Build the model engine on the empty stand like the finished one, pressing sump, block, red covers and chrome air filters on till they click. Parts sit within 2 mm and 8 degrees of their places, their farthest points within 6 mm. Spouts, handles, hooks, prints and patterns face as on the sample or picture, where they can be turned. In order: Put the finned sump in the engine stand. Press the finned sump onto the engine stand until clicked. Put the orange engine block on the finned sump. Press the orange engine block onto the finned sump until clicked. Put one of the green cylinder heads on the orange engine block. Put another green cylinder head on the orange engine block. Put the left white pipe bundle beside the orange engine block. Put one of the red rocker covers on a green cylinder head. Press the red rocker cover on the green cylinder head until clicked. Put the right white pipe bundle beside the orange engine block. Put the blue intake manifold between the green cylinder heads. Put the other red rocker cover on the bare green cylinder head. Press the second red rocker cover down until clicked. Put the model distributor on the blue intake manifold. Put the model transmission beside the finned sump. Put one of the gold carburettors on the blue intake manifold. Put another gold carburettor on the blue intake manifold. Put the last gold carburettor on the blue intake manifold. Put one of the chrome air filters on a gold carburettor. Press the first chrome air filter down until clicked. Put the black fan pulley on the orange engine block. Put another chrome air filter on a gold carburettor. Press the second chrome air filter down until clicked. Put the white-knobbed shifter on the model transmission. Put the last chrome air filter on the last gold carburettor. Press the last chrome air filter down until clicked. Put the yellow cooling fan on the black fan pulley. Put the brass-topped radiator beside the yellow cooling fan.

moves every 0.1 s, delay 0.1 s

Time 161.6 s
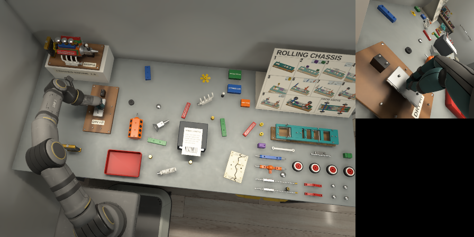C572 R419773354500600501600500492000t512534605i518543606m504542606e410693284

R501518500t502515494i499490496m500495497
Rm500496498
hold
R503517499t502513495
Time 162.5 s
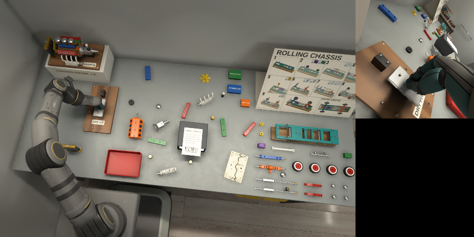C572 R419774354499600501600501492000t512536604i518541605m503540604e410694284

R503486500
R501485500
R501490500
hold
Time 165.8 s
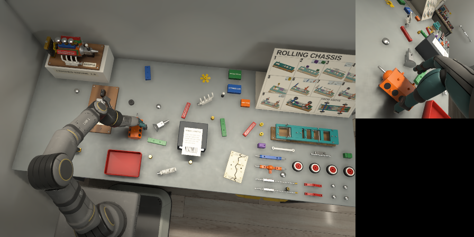C572 R460770330500600500600500494078t513493604i518582606m504585606e425672271

R501524500i500500499
R501530500t500505500i500501499m500496500
R500525500t500504500m500496500
R500516500t500505500i500504498m500496500
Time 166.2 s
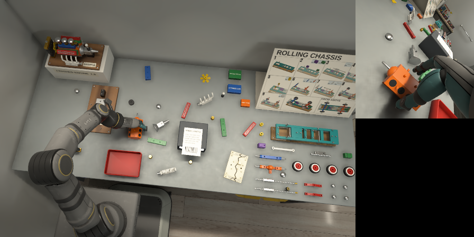C572 R460777330500600499600500494069t513499605i517579607m504581606e423675274

Rm500496500
Rt500504500i500508498m500495500
R501500500t500504500m500495500
Rt500504500m500495500
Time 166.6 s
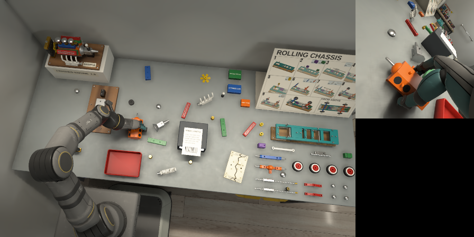C572 R460780330500600500600500494063t513503605i517582606m504575606e422677276

Rt500504500m500495500
Rt500504500m500495500
Rt500504500m500500499
Ri500498501m500499499
Rt500510499i500493502m500497499
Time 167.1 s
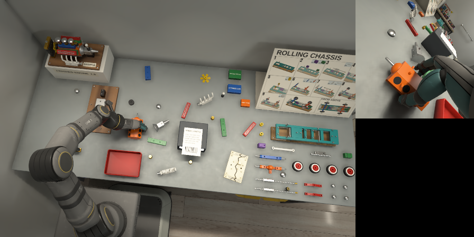C572 R460780330500600500600500494060t513507605i517587605m504571606e422677276

Rt500516498i500489502m500493499
Ri500490502m500492499
Rt500514498i500491501m500489499
Rt500514498i500494500m500487498
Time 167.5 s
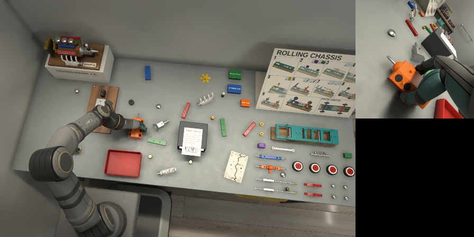C572 R460780330500600500600500494051t514512604i517578607m504573605e422677276

hold
hold
hold
R501495500500499500500
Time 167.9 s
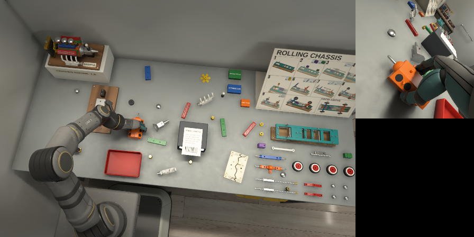C572 R460780330500600500600500494049t514512604i517575607m503572605e422677276

R501490500500498500500
R501483500499493500500
R500480500497488500500
R498479502496483501500
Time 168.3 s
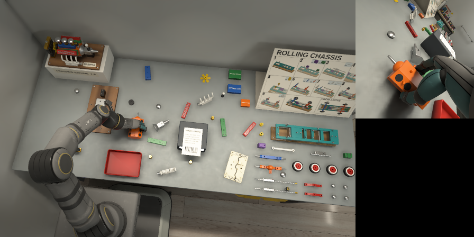C572 R460778330500600499600500496049t514512604i517575607m503572605e423675274

R496483503495479501500t498515498
R494488505495477501500
R492492506495475502500
R490495507495475502500
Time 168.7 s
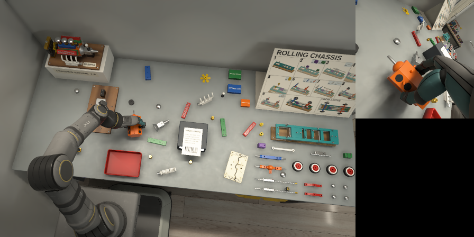C572 R459772331500600495599501517049t513512604i517575607m503572605e425671269

R489496507495475502500
R489498507495475502500
R489498507495475502500
R489498508495475503500
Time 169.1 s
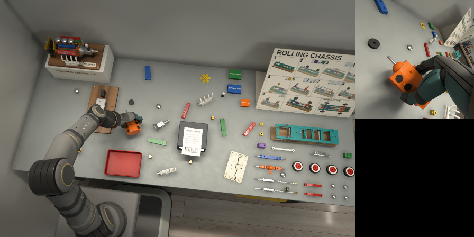C572 R455771333500599489590504544049t512512604i517575607m503572605e427669267

R489497508495476503500
R489497508495476503500
R489497507496476503500
R488497507497475504500
